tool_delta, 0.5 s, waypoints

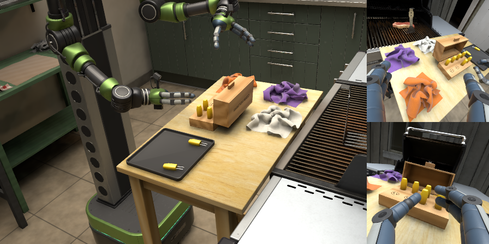R -49 605 1193, 94 -5 -33, -33 -32 -89, 24, tips 0 -21 145, 12 20 146, -12 20 146. L 136 510 1413, 26 50 -83, -93 -12 -36, 126, tips 0 75 145, 12 -74 147, -12 -74 147. Base. Camera 687, -6 51 86, 99 11 0

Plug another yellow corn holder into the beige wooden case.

R490561493546515443501i500500500m500499500 L500500500500500500500 B500500500
